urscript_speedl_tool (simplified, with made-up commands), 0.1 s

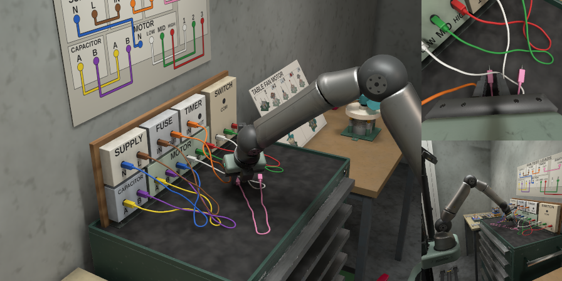R 57 754 1313, -13 82 56, 97 0 23, 22. Camera 1732, -1 43 90, 100 3 0

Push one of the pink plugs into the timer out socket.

speedl(in_tool([0.000, 0.000, 0.000, 0.00, 0.00, 0.00]), a=5)
rq_move(244)
